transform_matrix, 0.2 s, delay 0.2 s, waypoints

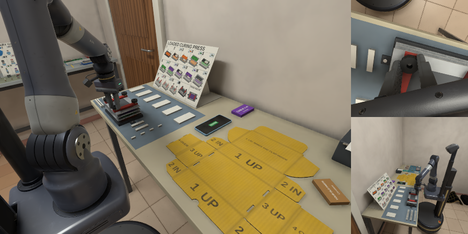R 288 284 87, 0 0 -100, -54 84 0, 26. Base. Camera 94 -477 445, 48 71 -51, 80 -59 -7
matrix: -0.844 -0.536 0.003 0.288 -0.536 0.844 -0.003 0.284 -0.001 -0.004 -1.000 0.087; gripper: 0.026
base: 0.000 0.000 0.000

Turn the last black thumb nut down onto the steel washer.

matrix: -0.964 0.268 0.000 0.289 0.267 0.964 -0.006 0.283 -0.002 -0.005 -1.000 0.087; gripper: 0.020
